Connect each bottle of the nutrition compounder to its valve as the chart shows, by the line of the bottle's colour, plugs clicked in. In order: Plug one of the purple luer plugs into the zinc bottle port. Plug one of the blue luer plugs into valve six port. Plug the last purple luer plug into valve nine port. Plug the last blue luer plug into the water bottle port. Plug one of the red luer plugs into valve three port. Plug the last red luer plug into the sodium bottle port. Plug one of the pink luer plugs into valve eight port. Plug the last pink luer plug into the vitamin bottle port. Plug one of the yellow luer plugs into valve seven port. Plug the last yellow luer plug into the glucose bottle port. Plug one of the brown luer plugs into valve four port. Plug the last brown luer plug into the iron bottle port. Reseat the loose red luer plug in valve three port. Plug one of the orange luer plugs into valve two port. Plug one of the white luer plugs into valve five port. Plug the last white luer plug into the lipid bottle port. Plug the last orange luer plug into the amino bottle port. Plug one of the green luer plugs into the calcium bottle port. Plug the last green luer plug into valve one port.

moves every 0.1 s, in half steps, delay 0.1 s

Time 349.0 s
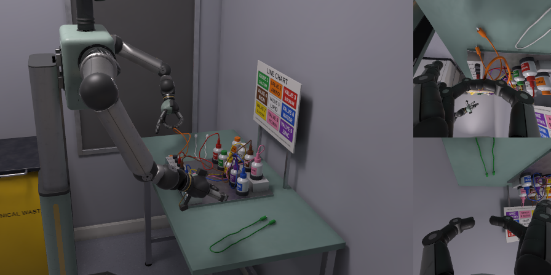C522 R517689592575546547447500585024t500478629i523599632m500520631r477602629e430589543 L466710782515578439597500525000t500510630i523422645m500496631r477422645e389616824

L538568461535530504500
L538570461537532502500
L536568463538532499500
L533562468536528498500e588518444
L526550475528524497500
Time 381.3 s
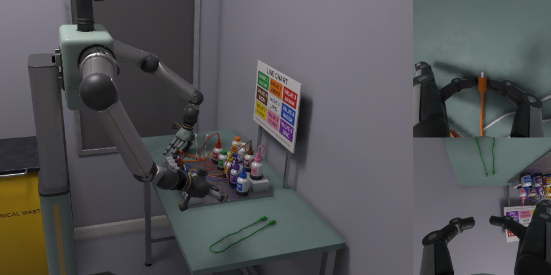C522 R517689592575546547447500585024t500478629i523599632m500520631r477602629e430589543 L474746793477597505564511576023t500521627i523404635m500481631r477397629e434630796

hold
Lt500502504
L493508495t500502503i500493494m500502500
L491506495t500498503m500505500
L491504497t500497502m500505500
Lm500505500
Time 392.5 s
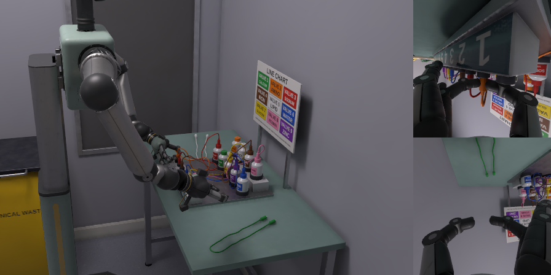C522 R517689592575546547447500585024t500478629i523599632m500520631r477602629e430589543 L474728739578537450555497584006t500514629i523422645m500491632r477422645e394640813

L491502506
L496498501500500500500
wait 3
L498498500
hold
hold
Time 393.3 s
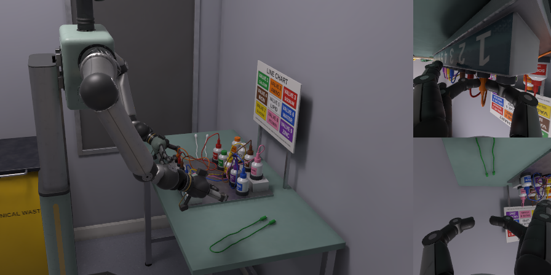C522 R517689592575546547447500585024t500478629i523599632m500520631r477602629e430589543 L474728739578537450555497584006t500514628i523422645m500491632r477422645e394641813

hold
Lt500483488m500525481
Lt500492494m500513492
Lt500501500m500501500
Lm500499500
Lt500501500
Lt500501500m500499500
Lt500502500m500499500
Lt500505500i500497499m500494500r500497499
Lt500507500i500487493m500491498r500487493
Lt500505500i500485491m500493498r500486492
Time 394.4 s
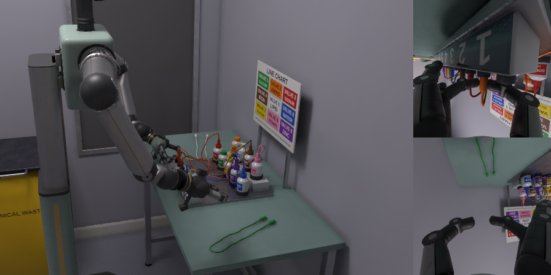C522 R517689592575546547447500585024t500478629i523599632m500520631r477602629e430589543 L474728739578537450555497584014t500518629i523420645m500486633r477420644e394640813

Lt500501500i500486492m500498498r500486492
Lt500498500i500487491r500487491
Li500490492r500490492
Li500493494m500501500r500493494
hold
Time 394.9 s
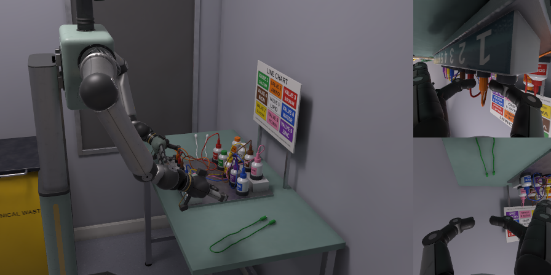C522 R517689592575546547447500585024t500478629i523599632m500520631r477602629e430589543 L474728739578537450555497584020t500520628i523401632m500482630r477402633e394640813

Lt500499500i500497498
Li500496496
L494490503i500497497
L489478508
L487462508
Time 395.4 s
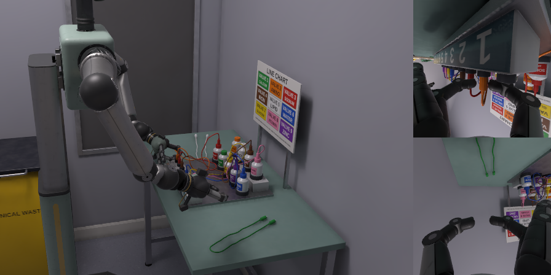C522 R517689592575546547447500585024t500478629i523599632m500520631r477602629e430589543 L473727739578537450555497584019t500519629i523398630m500483630r477398630e393640813

L487448508498504502500
L487442508498506502500
L486442511496508503500
L484444513496510501500
L480452514498508500500
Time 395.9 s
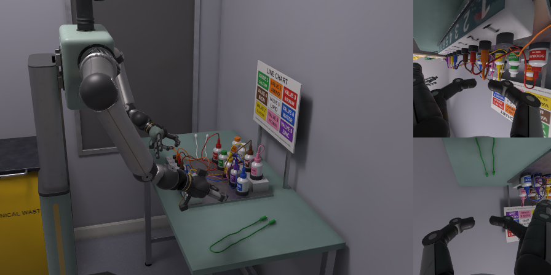C522 R517689592575546547447500585024t500478629i523599632m500520631r477602629e430589543 L470714741576538447558499582019t500519629i523397629m500483630r477398629e387629820

L484468511498506500500
L491486506
hold
hold
hold
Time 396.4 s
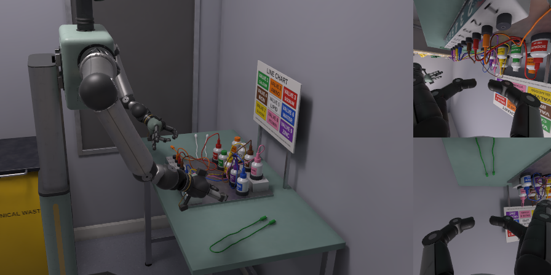C522 R517689592575546547447500585024t500478629i523599632m500520631r477602629e430589543 L467707743573538443561500579019t500519629i523397629m500483630r477398629e383623823

hold
hold
L496500499
hold
hold
L497496505502502502500t500501500m500499500
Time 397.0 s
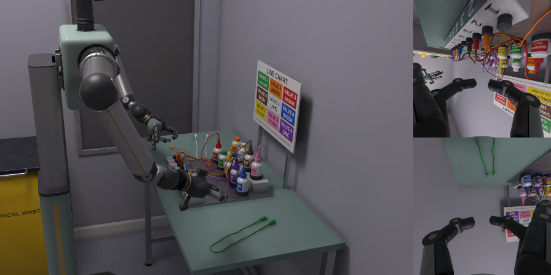C522 R517689592575546547447500585024t500478629i523599632m500520631r477602629e430589543 L467707743573538443561500579019t500519629i523397629m500483630r477398629e383623823

L491484520508510511500t500502500m500498500
L487474539516522520500
L490480561525532526500
L500492581532538533500m500499500
L511506598535542537500
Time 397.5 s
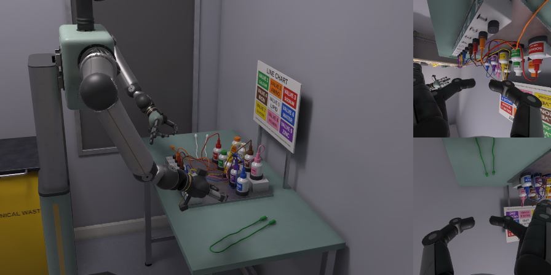C522 R517689592575546547447500585024t500478629i523599632m500520631r477602629e430589543 L465704751559553439572500569022t500521629i523397629m500481631r477398629e378611826

L519514608539542536500
L524518614542542531500
L524522616543540527500
L526524615545540525500
L526526613545538523500
